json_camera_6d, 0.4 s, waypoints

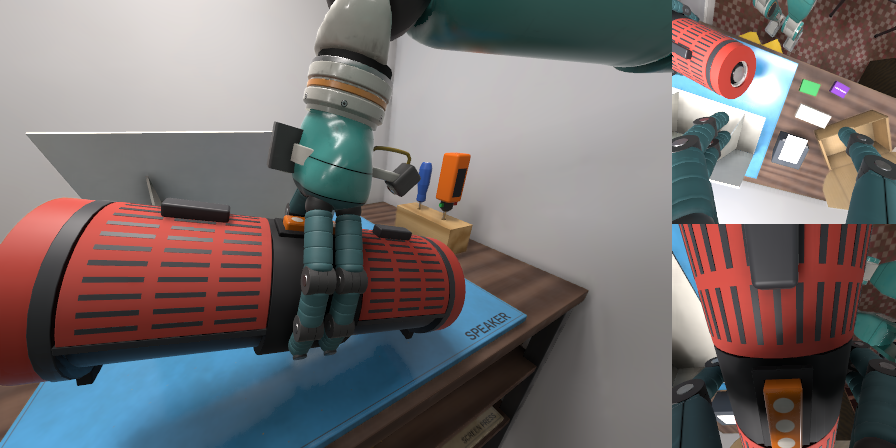R -35 56 216, -27 91 32, 36 40 -84, 104, tips 0 -61 146, 12 61 146, -12 60 147. L -280 -79 71, 0 92 39, -73 27 -63, 121, tips 0 70 145, 12 -68 146, -12 -68 146. Base. Head -9 23. Camera 1078, 0 -92 -39
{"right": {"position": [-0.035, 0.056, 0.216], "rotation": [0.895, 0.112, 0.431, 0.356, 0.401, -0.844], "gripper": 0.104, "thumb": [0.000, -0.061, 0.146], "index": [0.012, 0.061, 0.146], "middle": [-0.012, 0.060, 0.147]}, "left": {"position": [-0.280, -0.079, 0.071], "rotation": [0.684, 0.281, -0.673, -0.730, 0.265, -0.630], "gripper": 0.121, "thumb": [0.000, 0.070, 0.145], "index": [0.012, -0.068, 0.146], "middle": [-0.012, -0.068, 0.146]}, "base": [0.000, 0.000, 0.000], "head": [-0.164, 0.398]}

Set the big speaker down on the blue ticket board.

{"right": {"position": [-0.075, 0.105, 0.216], "rotation": [0.893, -0.147, 0.426, 0.450, 0.351, -0.822], "gripper": 0.089, "thumb": [0.000, -0.024, 0.145], "index": [0.012, 0.028, 0.147], "middle": [-0.012, 0.028, 0.147]}, "left": {"position": [-0.280, -0.079, 0.070], "rotation": [0.684, 0.281, -0.673, -0.730, 0.267, -0.629], "gripper": 0.121, "thumb": [0.000, 0.070, 0.145], "index": [0.012, -0.068, 0.146], "middle": [-0.012, -0.069, 0.146]}, "base": [0.000, 0.000, 0.000], "head": [-0.164, 0.398]}
